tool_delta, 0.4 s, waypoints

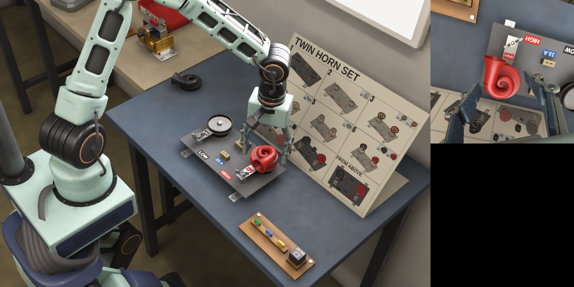R 132 969 907, -1 100 0, -94 -1 34, 89. Base. Camera 1056, 0 72 69, 100 -1 0

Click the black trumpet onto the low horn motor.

R475520460500500499511 B500500500
